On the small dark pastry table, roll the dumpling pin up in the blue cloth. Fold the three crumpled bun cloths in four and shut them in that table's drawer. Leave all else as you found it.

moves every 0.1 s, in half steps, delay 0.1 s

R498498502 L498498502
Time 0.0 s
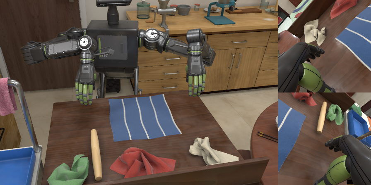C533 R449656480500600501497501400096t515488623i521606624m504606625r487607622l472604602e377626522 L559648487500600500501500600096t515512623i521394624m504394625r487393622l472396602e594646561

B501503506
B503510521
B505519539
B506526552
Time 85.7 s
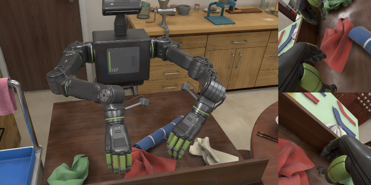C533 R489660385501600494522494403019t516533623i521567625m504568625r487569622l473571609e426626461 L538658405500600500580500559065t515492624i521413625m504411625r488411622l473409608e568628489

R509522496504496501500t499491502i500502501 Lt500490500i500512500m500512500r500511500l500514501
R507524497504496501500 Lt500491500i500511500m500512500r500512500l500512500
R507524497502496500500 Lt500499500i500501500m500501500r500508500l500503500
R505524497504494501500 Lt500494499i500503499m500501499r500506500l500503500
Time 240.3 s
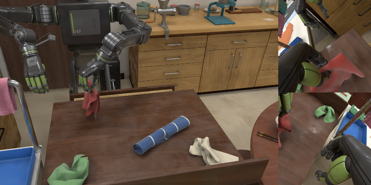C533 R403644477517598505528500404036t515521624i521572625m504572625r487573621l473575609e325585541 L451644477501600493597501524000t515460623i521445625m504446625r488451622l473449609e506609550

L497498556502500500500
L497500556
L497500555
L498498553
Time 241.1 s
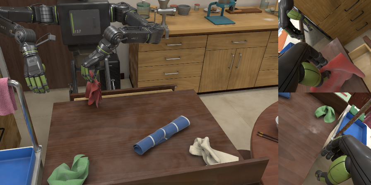C533 R403644477517598505528500404036t515521624i521572625m504572625r487573621l473575609e325585541 L449644499501600494597500524000t515460623i521445625m504446625r488451622l473449609e522613558

L501500545
L502500543502502500500
L502500543
L502502541502500502500
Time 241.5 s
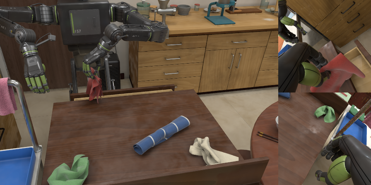C533 R403644477517598505528500404036t515521624i521572625m504572625r487573621l473575609e325585541 L449645508501600494597500523000t515460623i521445625m504446625r488451622l473449609e528613562

L502506541502500502500
L504514542504502503500
L504522542504502503500
L504530542503502505500
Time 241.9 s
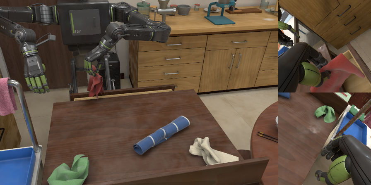C533 R403644477517598505528500404036t515521624i521572625m504572625r487573621l473575609e325585541 L450647517500600496597501523000t515460623i521445625m504446625r488451622l473449609e532615566

L504536542
L505540538501504504500
L507542534501504504500
L511544529504502503500
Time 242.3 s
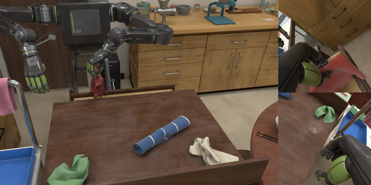C533 R403644477517598505528500404036t515521624i521572625m504572625r487573621l473575609e325585541 L450654525497600497598504521000t515460623i521445625m504446625r488451622l473449609e536620571

L510542522504502503500
L513542515501502504500
L516540509499500504500e514514523
L519540508499500504500
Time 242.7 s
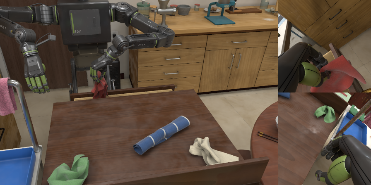C533 R403644477517598505528500404036t515521624i521572625m504572625r487573621l473575609e325585541 L452664529494600499598506520000t515460623i521445625m504446625r488451622l473449609e539625577

L519540508499500504500
L519540506499500504500
L517534506499500504500
L515526505499500504500
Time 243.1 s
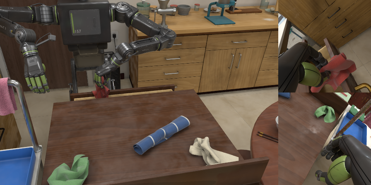C533 R403644477517598505528500404036t515521624i521572625m504572625r487573621l473575609e325585541 L456673530491600498598509520000t515460623i521445625m504446625r488451622l473449609e542628582

L511518504
L505510503
hold
hold
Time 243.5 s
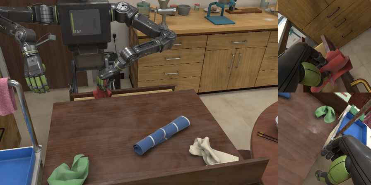C533 R403644477517598505528500404036t515521624i521572625m504572625r487573621l473575609e325585541 L459677531489599498597511520000t515460623i521445625m504446625r488451622l473449609e543630585

Lt501493498
hold
hold
hold
L498500500
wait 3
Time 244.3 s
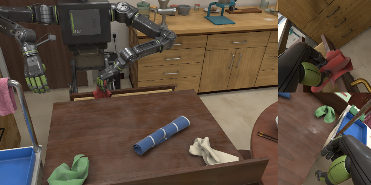C533 R403644477517598505528500404036t515521624i521572625m504572625r487573621l473575609e325585541 L458678531490599498597511520000t515460623i521445625m504446625r488451622l473449609e542630584

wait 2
L500492502
L500484502
L500476502
L502470502500500498500
L502464500
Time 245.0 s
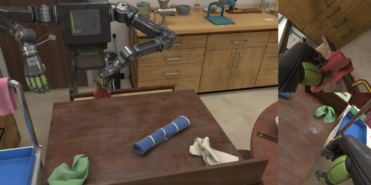C533 R403644477517598505528500404036t515521624i521572625m504572625r487573621l473575609e325585541 L458675531490599498597511520000t515460623i521445625m504446625r488451622l473449609e543630584

L500462500498500498500
L500462502
L502464502500500498500
L504466503
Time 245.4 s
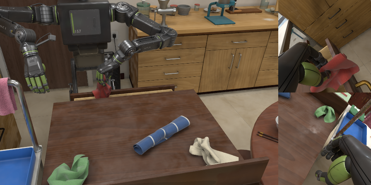C533 R403644477517598505528500404036t515521624i521572625m504572625r487573621l473575609e325585541 L458668531491600498598509520000t515460623i521445625m504446625r488451622l473449609e543626583

L502466500500500498500
L502468500
L502468502500500498500e503476495
L505470503e503478496
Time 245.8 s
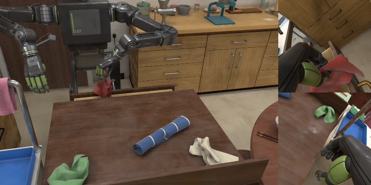C533 R403644477517598505528500404036t515521624i521572625m504572625r487573621l473575609e325585541 L459661531493600498598508520000t515460623i521445625m504446625r488451622l473449609e543623582

L508468502
L512470502
L518472504
L522474504500500498500
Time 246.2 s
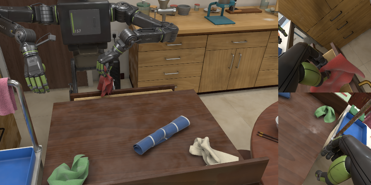C533 R403644477517598505528500404036t515521624i521572625m504572625r487573621l473575609e325585541 L461655531493600498598507520000t515460623i521445625m504446625r488451622l473449609e544619582

L524472505
L527474506
L529476506
L529478506500500498500
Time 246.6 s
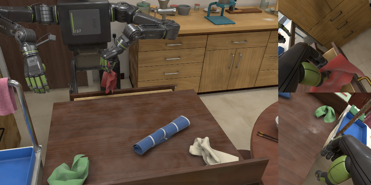C533 R403644477517598505528500404036t515521624i521572625m504572625r487573621l473575609e325585541 L466649532494600498598506520000t515460623i521445625m504446625r488451622l473449609e546617585

L525480505
L520484504
L516488503
hold
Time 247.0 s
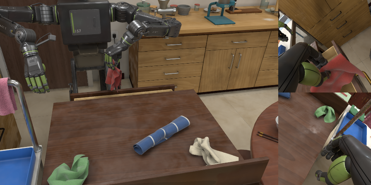C533 R403644477517598505528500404036t515521624i521572625m504572625r487573621l473575609e325585541 L471646533495600499598505520000t515460623i521445625m504446625r488451622l473449609e548615588

hold
hold
hold
L500498502
hold
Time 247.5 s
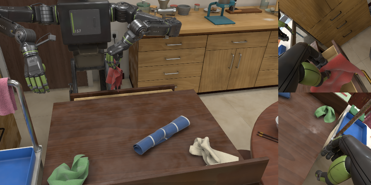C533 R403644477517598505528500404036t515521624i521572625m504572625r487573621l473575609e325585541 L472645533495600499598505520000t515460623i521445625m504446625r488451622l473449609e549615588

hold
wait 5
R506500511
R512502521502498500500
R520506533504498501500
